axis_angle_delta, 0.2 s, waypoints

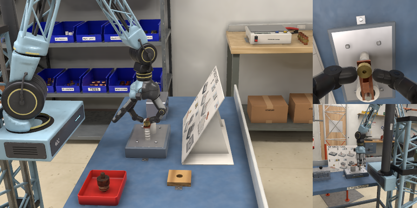R 428 219 924, 0 0 -100, -99 13 0, 22, tips 0 -24 158, 30 122 159, 0 22 160, -30 125 157. Camera 684 -1120 1520, -15 92 -36, 99 14 -4

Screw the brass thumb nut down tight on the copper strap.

position: 0.0 -0.1 -0.2; rotation: 0.00 0.00 1.00 33.1; thumb: 0.0 0.0 0.0; index: 0.0 0.3 -0.3; middle: 0.0 -0.2 0.0; ring: 0.0 -0.1 0.1
